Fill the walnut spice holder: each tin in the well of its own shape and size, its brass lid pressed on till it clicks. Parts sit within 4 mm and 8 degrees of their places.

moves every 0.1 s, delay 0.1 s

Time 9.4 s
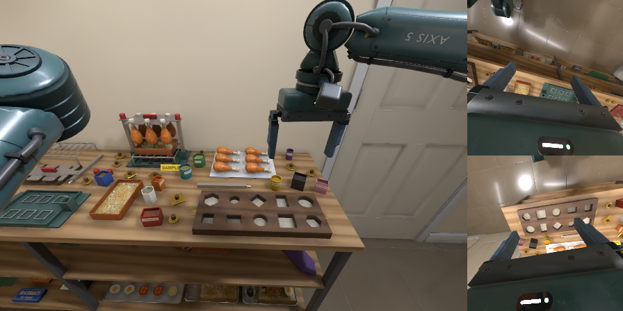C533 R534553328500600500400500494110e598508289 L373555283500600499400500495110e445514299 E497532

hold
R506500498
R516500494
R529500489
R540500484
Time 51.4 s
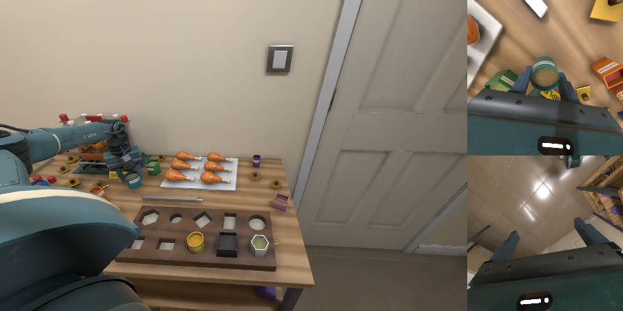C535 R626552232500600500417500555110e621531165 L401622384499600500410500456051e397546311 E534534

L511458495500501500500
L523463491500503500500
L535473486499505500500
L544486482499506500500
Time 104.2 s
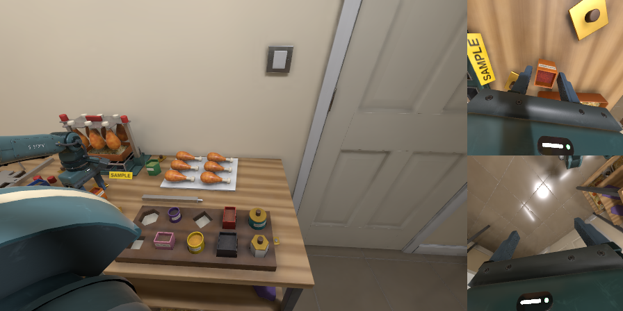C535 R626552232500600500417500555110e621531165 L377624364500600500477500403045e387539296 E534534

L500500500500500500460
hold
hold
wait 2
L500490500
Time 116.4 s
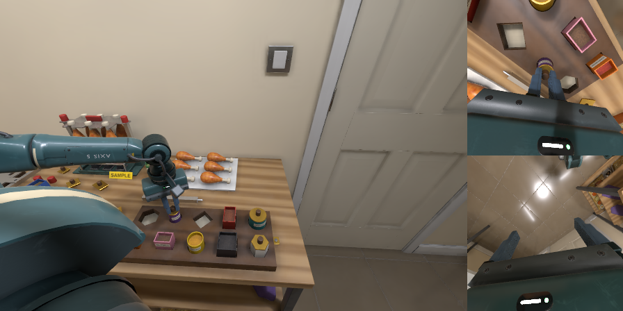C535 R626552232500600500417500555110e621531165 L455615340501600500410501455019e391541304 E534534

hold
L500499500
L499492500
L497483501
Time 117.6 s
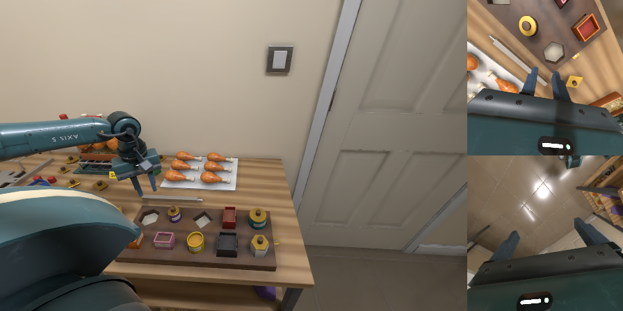C535 R626552232500600500417500555110e621531165 L430604351501600500414501449029e385535291 E534534

L457500518500497500500
L459501517501496501500
L469501514
L479501509500498500500
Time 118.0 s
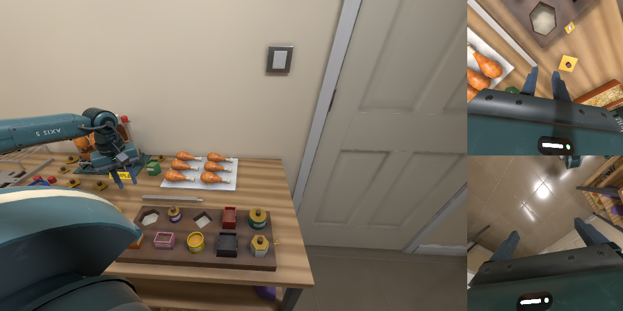C535 R626552232500600500417500555110e621531165 L412604358500600500416501445029e385534289 E534534

L489500505
hold
hold
hold
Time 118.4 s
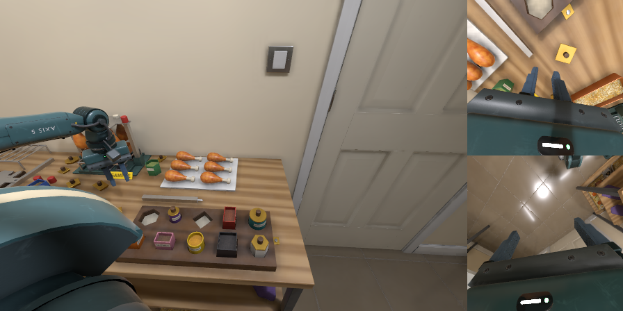C535 R626552232500600500417500555110e621531165 L408604360501600500417501444029e385534290 E534534

hold
hold
L501500499
hold
hold
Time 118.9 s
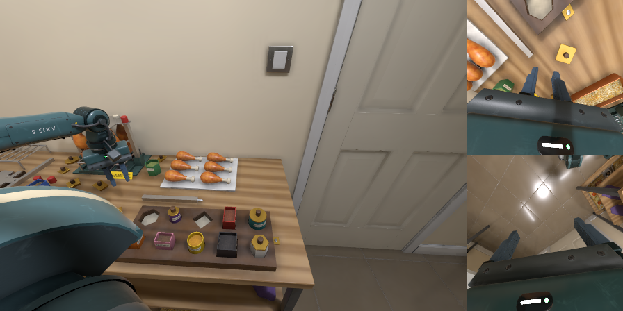C535 R626552232500600500417500555110e621531165 L409604359501600500417501445029e385534289 E534534

hold
B499501500
B497504499
B494507497
B492511495
B489515493
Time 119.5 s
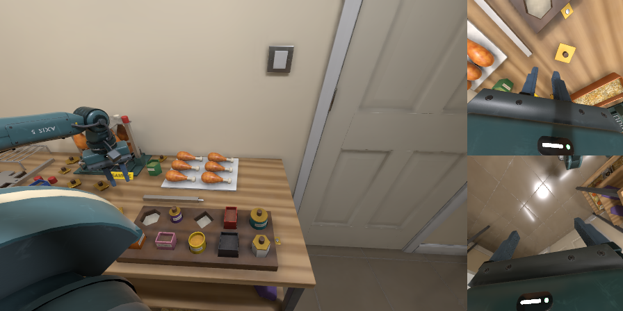C535 R625552232500600500417500555110e621531165 L408604359501600500417501444029e385534289 E534534

B486519492
B483523490
B480526489
B478529488
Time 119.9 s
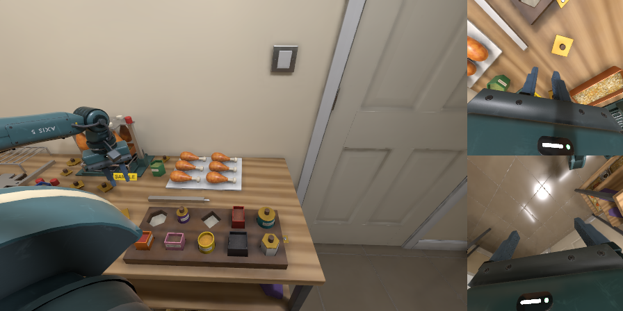C535 R625552232500600500417500555110e619531164 L408604359501600500417501444029e383534290 E534534

B476531487
B475534485
B473536484
B472538484
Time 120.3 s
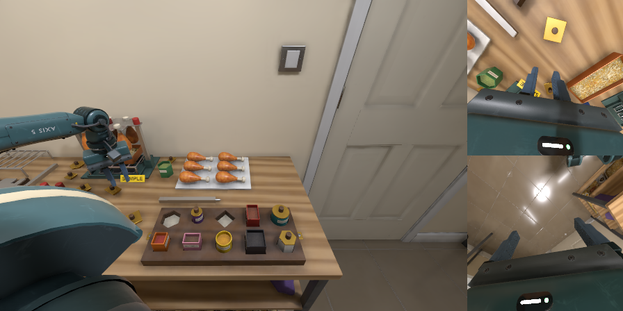C535 R625552232500600500417500555110e618531164 L408604359501600500417501444029e383534290 E534534

B471539484
B471540483
B471540483
B470541482
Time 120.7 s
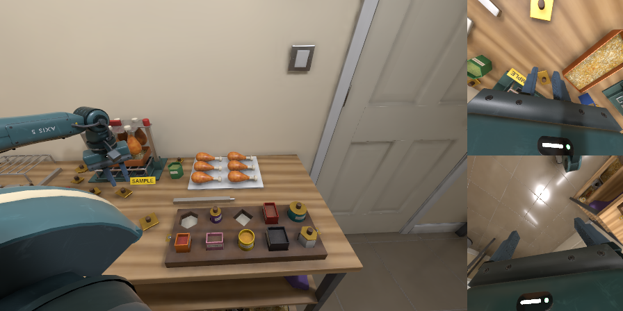C535 R626552232500600500417500555110e618531164 L408604359501600500417501444029e383534290 E534534

B470541482
B470540483
B471539484
B473537484
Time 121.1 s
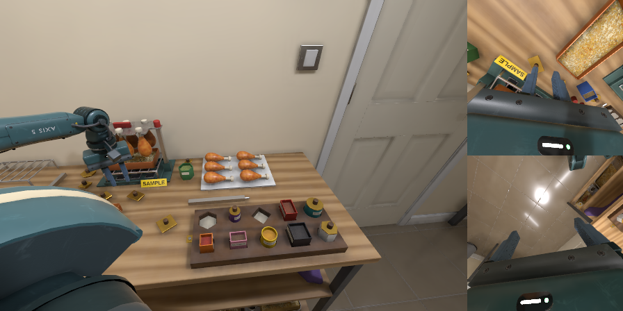C535 R626552232500600500417500555110e618531164 L409604359501600500417501444029e383534290 E534534

B474535484
B475533486
L501500500 B477531487
B480528488
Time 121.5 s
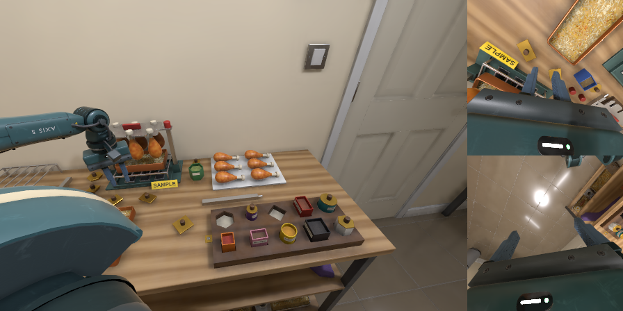C535 R625552232500600500417500555110e621531165 L408604359501600500417501444029e385534289 E534534

B481525489
B484521491
B486518492
B489514494
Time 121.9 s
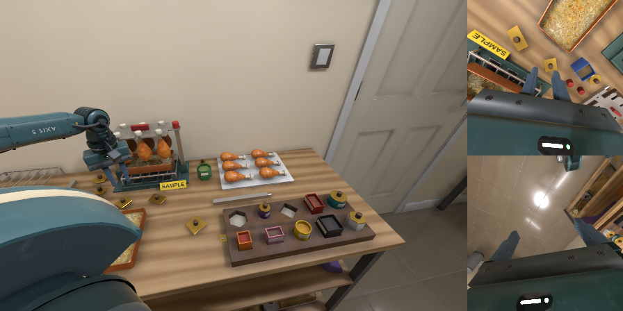C535 R626552232500600500417500555110e620531165 L409604359501600500417501445029e384534290 E534534

B492511495
B495506497
hold
hold
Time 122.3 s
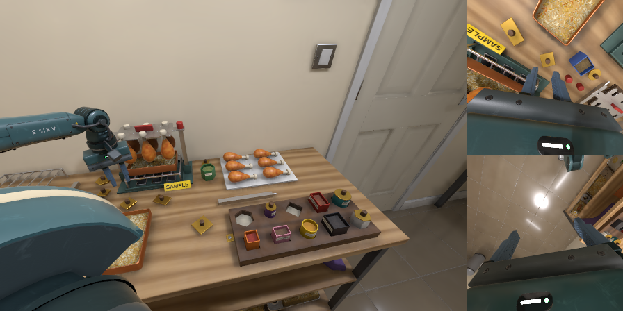C535 R626552232500600500417500555110e621531165 L409605359501600500417501445029e385534289 E534534

hold
hold
hold
hold
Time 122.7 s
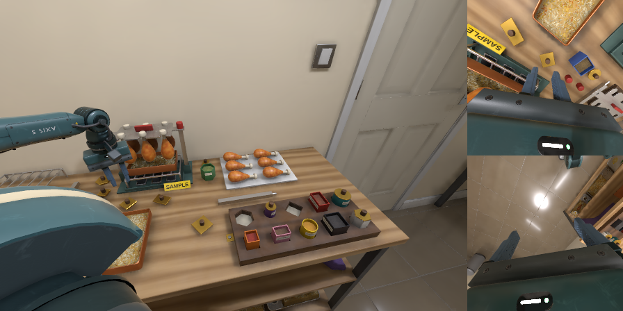C535 R626552232500600500417500555110e621531165 L409604359501600500417501444029e385534290 E534534

hold
L492501499501499501503
L482503499502499501500
L470506499503498502500
L462507501504497503500
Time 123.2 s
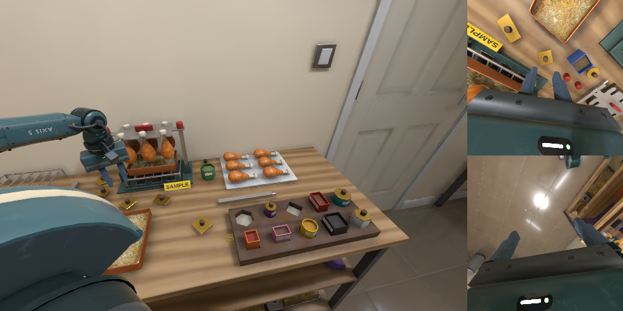C535 R626552232500600500417500555110e621531165 L404605359500600502417501444032e384533287 E534534

L457509507505497504500
L457509514506497505500
L463511523506497505500
L471513528505497504500
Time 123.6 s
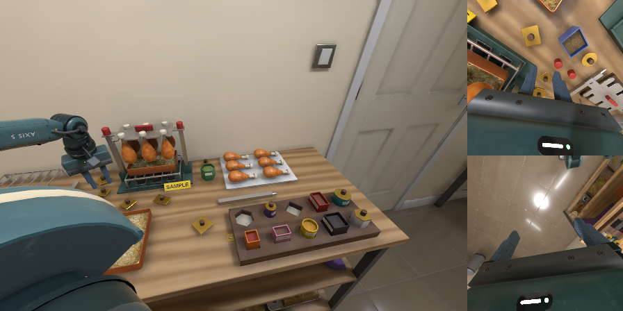C535 R626552232500600500417500555110e621531165 L389609362494600508420500440032e384532286 E534534

L479520526503497503500
L486526521502498502500
L492526512
L497520505501500501500
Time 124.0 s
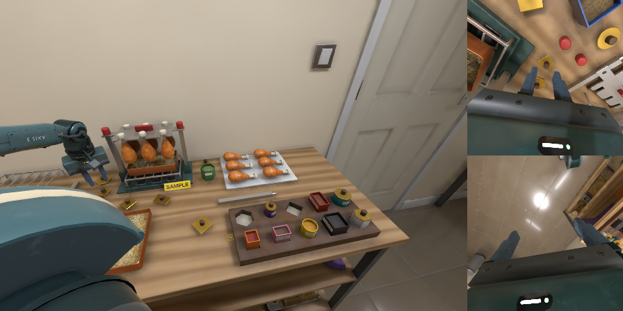C535 R626552232500600500417500555110e621531165 L379616372490599512422500437032e387536294 E534534

L499511501
hold
hold
hold
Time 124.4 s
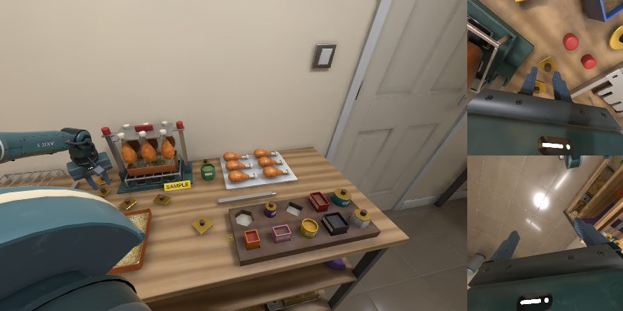C535 R626552232500600500417500555110e621531165 L378622373489599513422500437032e388538297 E534534

L498506499
L497512497501500500500
L498515498
L499513500
L500508501
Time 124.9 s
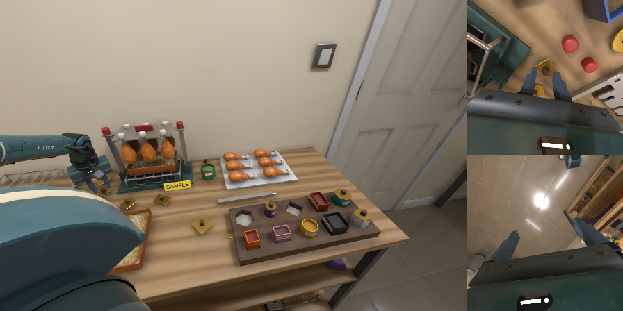C535 R626552232500600500417500555110e621531165 L377626372489598514422500437032e388538298 E534534

hold
hold
L499500500500500500468
hold
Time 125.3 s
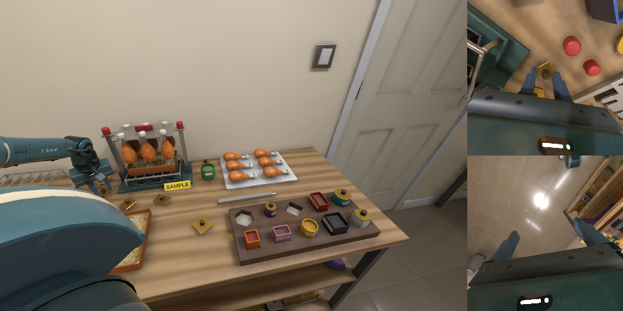C535 R626552232500600500417500555110e621531165 L377628373489598514422500437032e389539299 E534534

hold
hold
hold
hold
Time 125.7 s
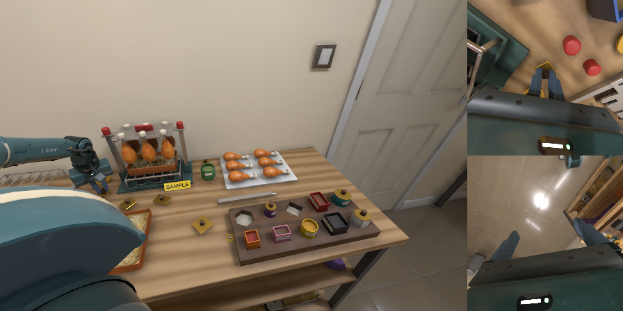C535 R626552232500600500417500555110e621531165 L377628373489598514422500437014e389539299 E534534

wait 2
L501490499
L503477498e494496489
L507463495500501500500
L514457493500503500500
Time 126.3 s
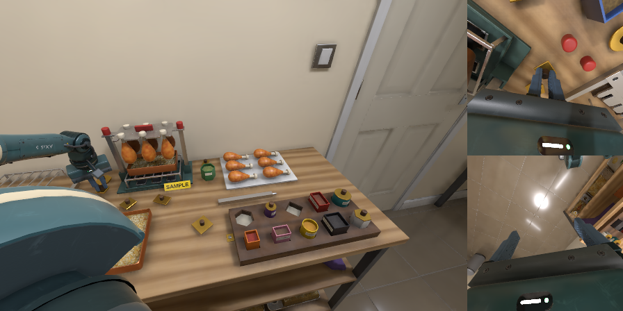C535 R626552232500600500417500555110e621531165 L378619372489598514422500438014e387537294 E534534

L524463489499506500500
L536474485499509500500
L546486482500512500500
L550495480500514499500e496496487
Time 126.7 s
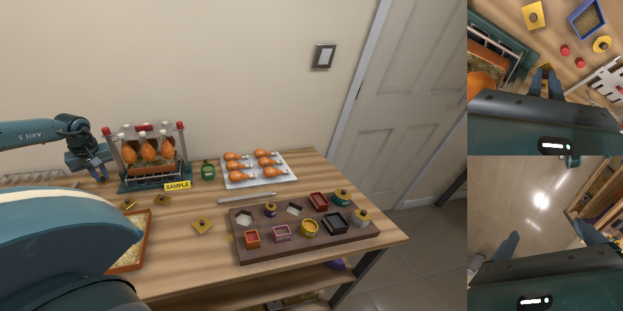C535 R626552232500600500417500555110e621531165 L389608367490598515416500446014e384533288 E534534

L553499480499515499500
L552500480499514499500
L552500480500514500500
L553499480500515500500
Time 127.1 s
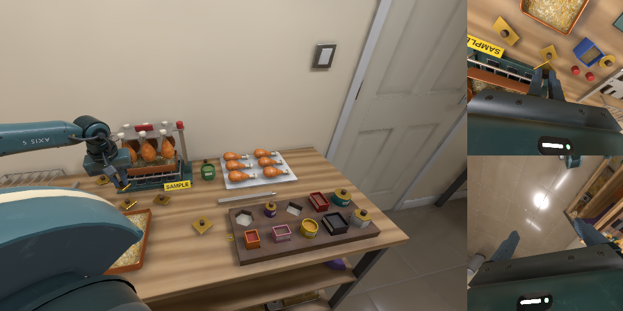C535 R626552232500600500417500555110e621531165 L411607359494598516407500464014e383531285 E534534

L554499480499515500500
L553499480499514499500e503509512
L552500480500514499500
L552499480500514499500
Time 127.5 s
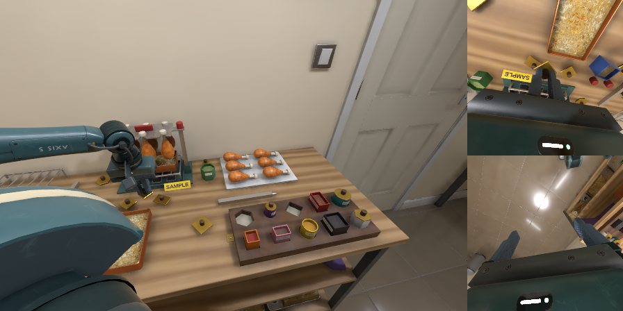C535 R626552232500600500417500555110e621531165 L433607350497598517401500485014e384533288 E534534

L553499479500514500500
L553499480500515500500
L552499480499515500500
L553499480499514500500
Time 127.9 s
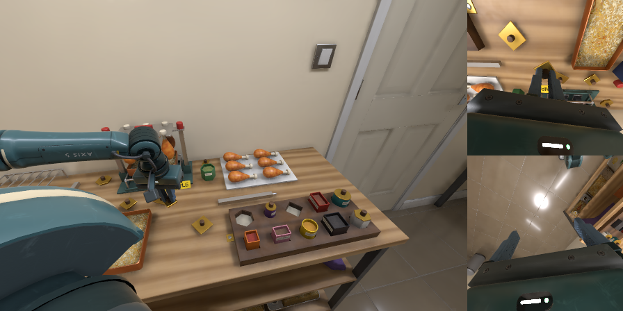C535 R626552232500600500417500555110e621531165 L458606341501598517400500508014e390539301 E534534

L553499480500514500500
L553499479500515500500
L552499480500514500500
L553499480500514499500
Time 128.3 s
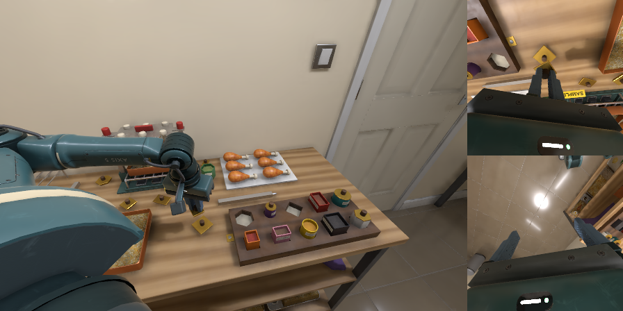C535 R626552232500600500417500555110e621531165 L477606333504598517403500526014e399547313 E534534

L554499480500515499500e548521535
L552499480500514500500e552517532
L551499480500514500500
L546499481500513500500
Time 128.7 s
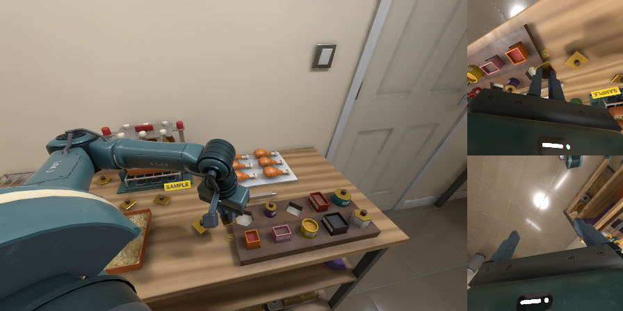C535 R625552232500600500417500555110e621531165 L502605324508598515412500547014e424557331 E534534

L537499485500510500500
L526499490500507500500
L513500495
hold
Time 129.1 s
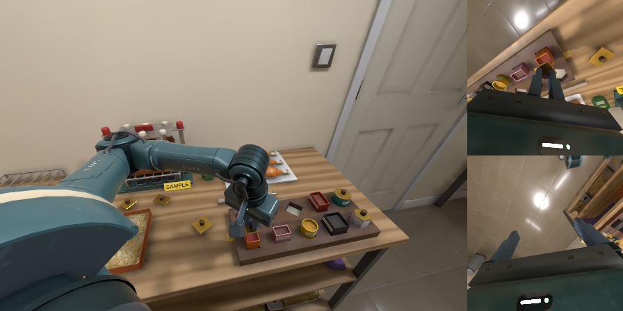C535 R625552232500600500417500555110e621531165 L514605320510598515418500557014e436560335 E534534

hold
hold
L500509501500501499500
L500517503
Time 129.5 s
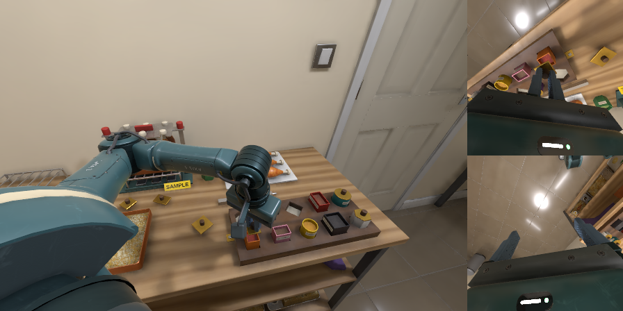C535 R626552232500600500417500555110e621531165 L514606320510598515418500557014e437561335 E534534

L499521503500500499500
L500519501
L500517500
L500515501
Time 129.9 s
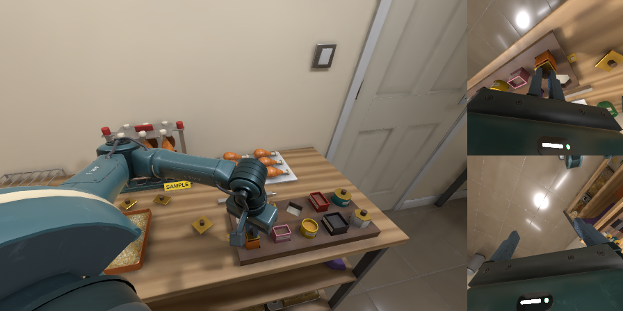C535 R626552232500600500417500555110e621531165 L514614320511598515418501557014e436564333 E534534

L500515501
L500518502
L500518501
hold
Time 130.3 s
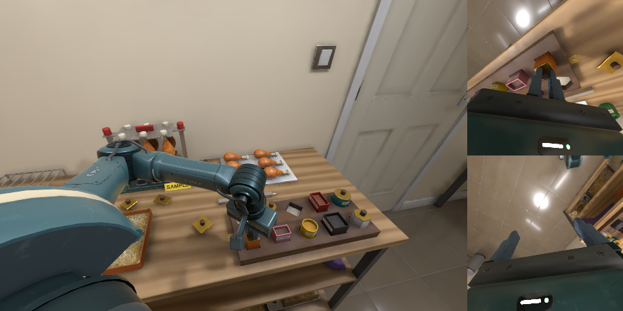C535 R626552232500600500417500555110e621531166 L514615321512598516418501557014e436565334 E534534

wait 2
L500510501
L500504501
L500499500
L500496500
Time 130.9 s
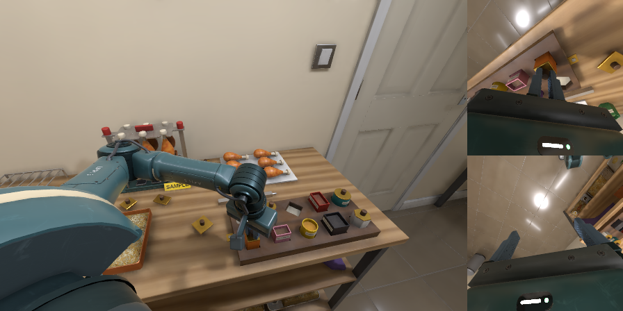C535 R626552232500600500417500555110e621531165 L514615321512598515418501557014e436564333 E534534

L500495500
hold
hold
hold
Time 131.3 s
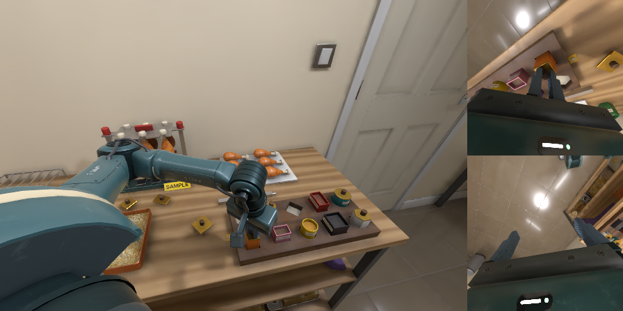C535 R626552232500600500417500555110e621531165 L514614320511598515418501557014e436564333 E534534

L500504500
L500507500500500500515
hold
L500501500
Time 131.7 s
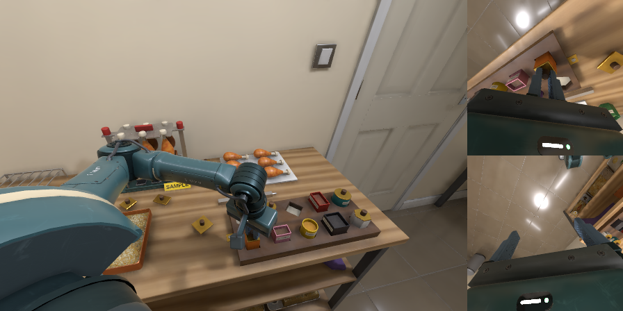C535 R626552232500600500417500555110e621531165 L514615320511598515418501557023e436565333 E534534

hold
L499499500
L498491500
L495482501500499500500
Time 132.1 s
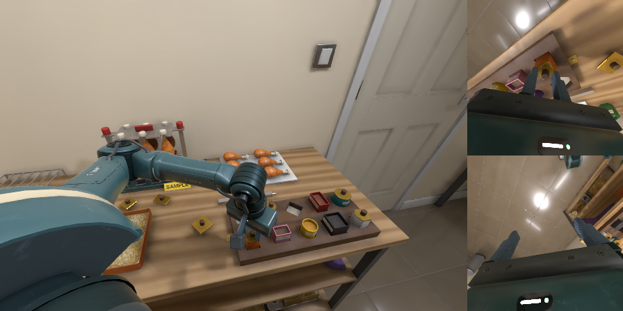C535 R626552232500600500417500555110e621531165 L514614320511598514418501557029e436564333 E534534

L486481502500496500500
L475485504499493500500
L462493506498490501500
L452499507498488501500
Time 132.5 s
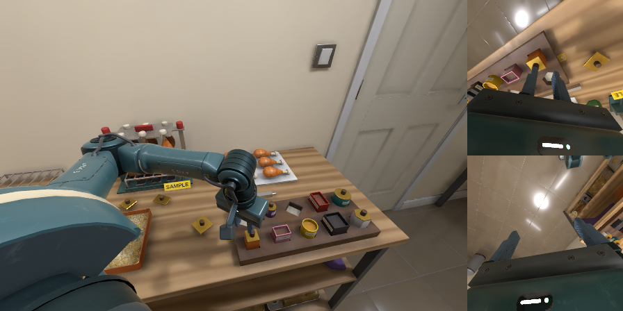C535 R626552232500600500417500555110e621531165 L504607322510599514413501549029e426559331 E534534

L447502507498486501500
L446501507499486501500
L446501507499486501500
L446502507498486501500
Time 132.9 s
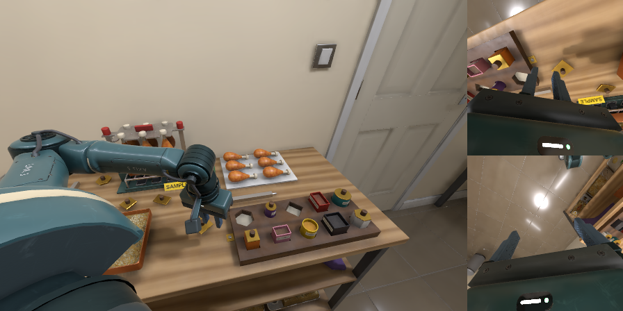C535 R626552232500600500417500555110e621531165 L484608324506599514406501534029e408553322 E534534

L446502508498485501500
L446501508498486501500
L446501507498486501500
L445502507498485500500e478473452
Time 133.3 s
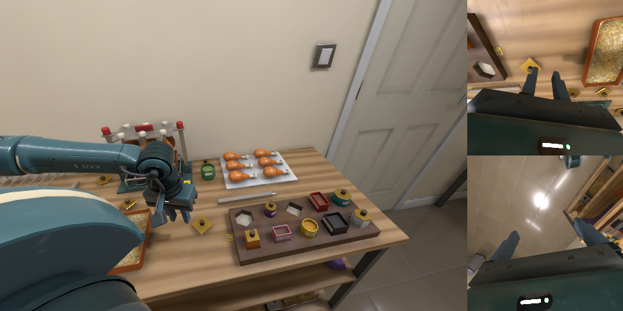C535 R626552232500600500417500555110e621531165 L462609327503599512401501513029e391540303 E534534

L446502507498486500500
L446501508498486500500
L446501507498486501500
L446501508498485500500
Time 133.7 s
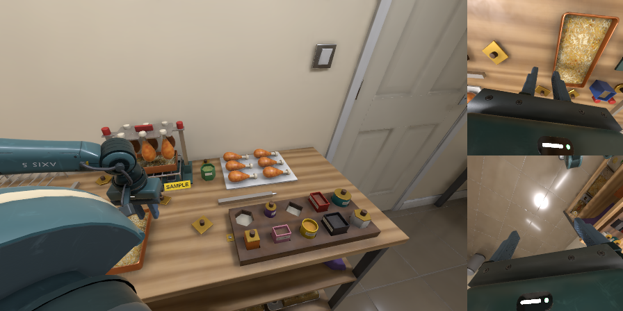C535 R626552232500600500417500555110e621531165 L436609331500600509400501490029e383527280 E534534

L446502507498485500500e496490472
L446502507498486500500e497493476
L447501508498486500500e499496484
L447501508498486500500e499497487
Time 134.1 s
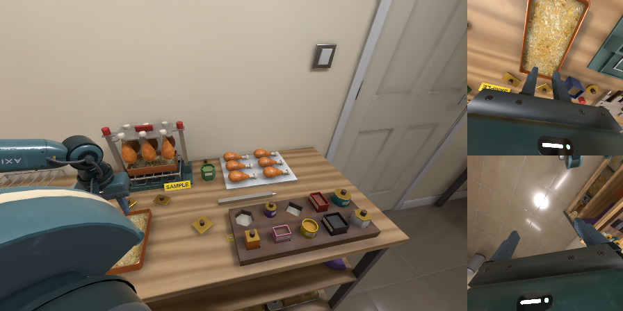C535 R626552232500600500417500555110e621531165 L416610333499600506404501472029e382524272 E534534

L447501507498486500500e499499490
L447502507498486500500e499501495
L447501508498486500500e499503499
L447502508499486499500
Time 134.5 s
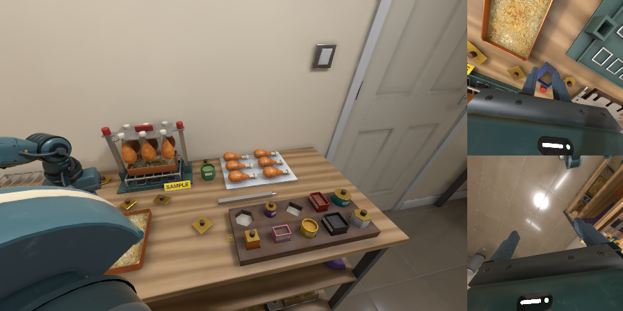C535 R626552232500600500417500555110e621531165 L391611337499600502413500451029e382524268 E534534

L450502507499487499500
L455504506499488500503
L466513505499491500500
L478522504499494500500
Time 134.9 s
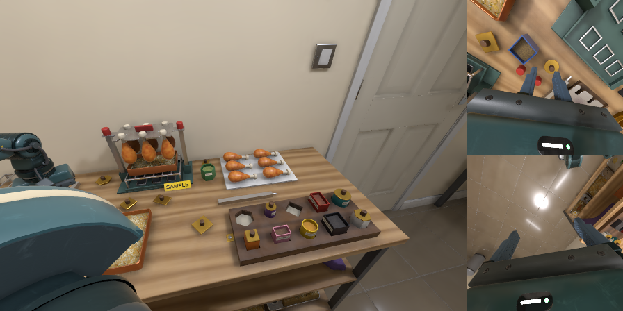C535 R626552232500600500417500555110e621531165 L372613339500600501423501436032e381527271 E534534

L489525502
L496522501
L500513500
hold
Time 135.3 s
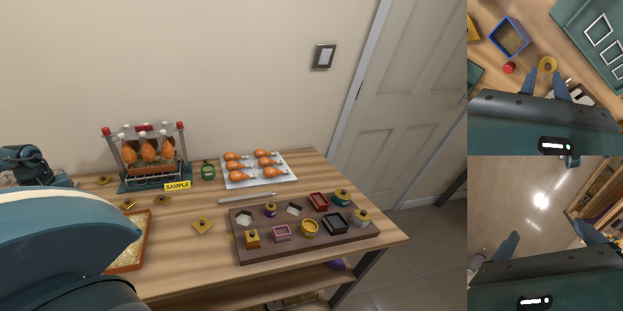C535 R626552232500600500417500555110e621531165 L369622340500600500424500435032e381530275 E534534

hold
hold
L499507497500499500500
L498514494
L498517495e499508501
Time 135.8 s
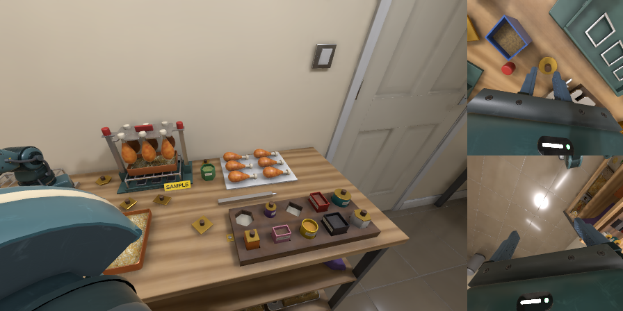C535 R626552232500600500417500555110e621531165 L369623339500600500424500434032e381530275 E534534

L499514498
L500508500
L500503500
hold
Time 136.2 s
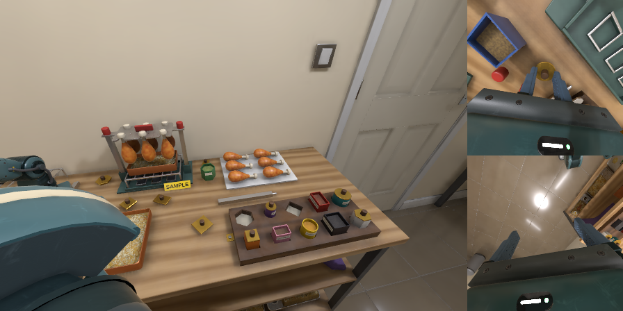C535 R626552232500600500417500555110e621531165 L369628338500600500425500434032e381532276 E534534

L500500500500500500468
hold
hold
hold
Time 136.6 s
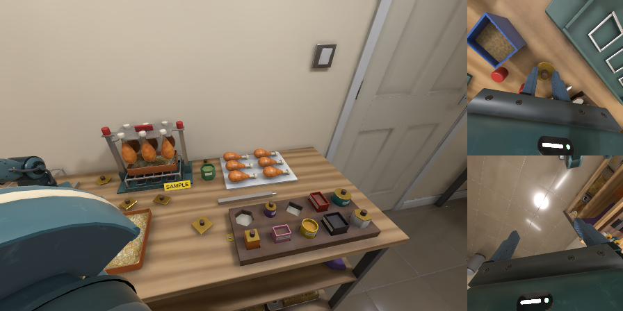C535 R626552232500600500417500555110e621531165 L369629338500600500425500434018e381532276 E534534

hold
hold
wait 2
L500490500
L501478500
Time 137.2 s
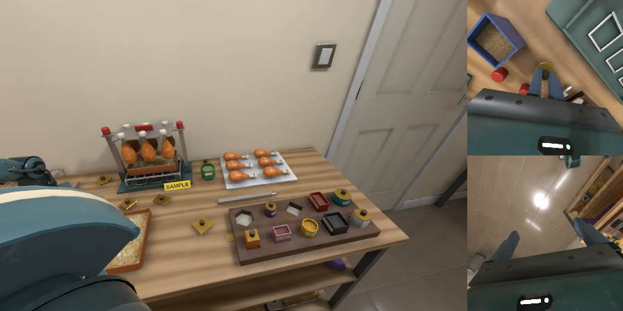C535 R626552232500600500417500555110e621531165 L369628338500600500425500434013e381532276 E534534

L505465499
L512458499500502500500
L524462499500504500500
L536472498500506500500e501489488
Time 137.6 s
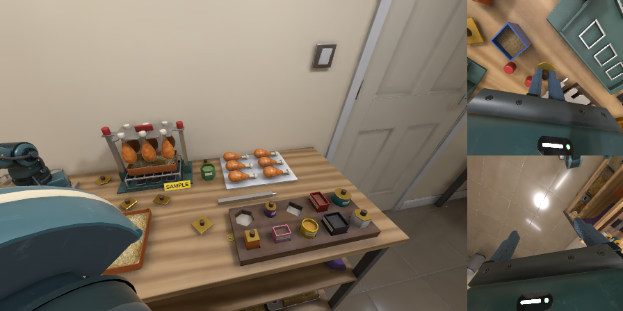C535 R626552232500600500417500555110e621531165 L371616338500600500424500435013e381527271 E534534

L546486497499507500500e501494494
L551495497500508499500
L554499497500509499500
L555499497500509500500
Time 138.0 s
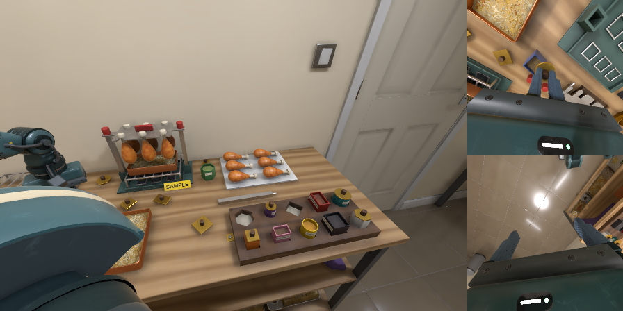C535 R626552232500600500417500555110e621531165 L389608337500600500418500443013e382523268 E534534

L556500497499509500500
L554500497499509500500e500506516
L554499497500509499500
L554499497500509499500
